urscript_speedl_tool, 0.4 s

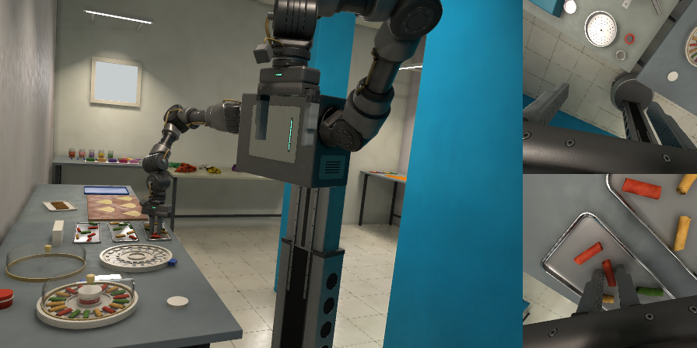R -394 490 1631, 0 100 0, -98 0 19, 20. L 41 23 740, 0 100 0, -66 0 75, 110. Base. Camera 509, 1 13 99, 100 -9 0

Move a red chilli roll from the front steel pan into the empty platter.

speedl(in_tool([0.002, -0.001, 0.003, 0.00, 0.00, 0.00]), a=5) # right
rq_move(232) # right
speedl(in_tool([0.000, 0.000, 0.000, 0.00, 0.00, 0.00]), a=5) # left
rq_move(0) # left
set_base([0.000, 0.000, 0.000])
